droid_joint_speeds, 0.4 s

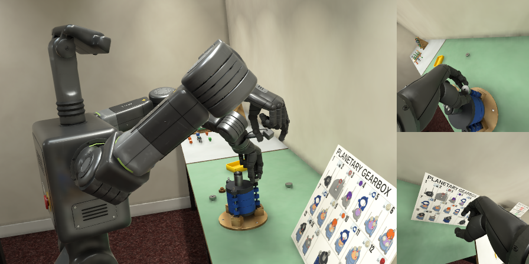R joints 142 45 -112 116 -88 101 -74, 415 -241 353, 0 0 -100, 70 -71 0, 21, tips 15 22 124, 15 72 126, 6 44 74, -10 40 66, -22 39 59. L joints 99 11 -102 88 63 -95 115, 531 35 140, 0 0 -100, -79 -61 0, 21, tips 15 -25 125, 24 -61 126, 6 -61 126, -10 -40 66, -22 -39 59. Torso joints 296. Base. Camera -137 -1047 628, 40 88 -24, 89 -44 -12

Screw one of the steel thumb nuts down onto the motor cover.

[-0.01, 0.00, 0.00, 0.01, 0.00, 0.00, 0.01, 0.78, 0.000, 0.000, 0.000, 0.000, 0.000, 0.000, 0.000, 0.000, 0.000, 0.000, 0.000, 0.000, 0.000, 0.000, 0.000, 0.03, 0.44, -0.05, 0.42, -0.23, 0.87, -1.13, 0.96, 0.002, -0.029, -0.007, -0.002, 0.004, -0.003, -0.002, 0.010, -0.005, 0.000, -0.001, -0.007, 0.002, 0.000, -0.008, 0.003, 0.000, 0.000, 0.000]
